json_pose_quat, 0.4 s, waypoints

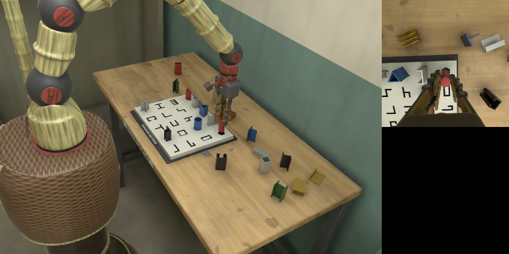R 621 -2 93, 0 0 -100, 13 -99 0, 22. Base. Camera 70 -939 876, 32 72 -61, 93 -37 4
{"arm": {"position": [0.621, -0.002, 0.093], "rotation": [0.000, -0.998, -0.065, 0.001], "gripper": 0.022}, "base": [0.000, 0.000, 0.000]}

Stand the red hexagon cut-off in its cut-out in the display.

{"arm": {"position": [0.622, -0.004, 0.094], "rotation": [0.000, -0.998, -0.065, 0.000], "gripper": 0.000}}
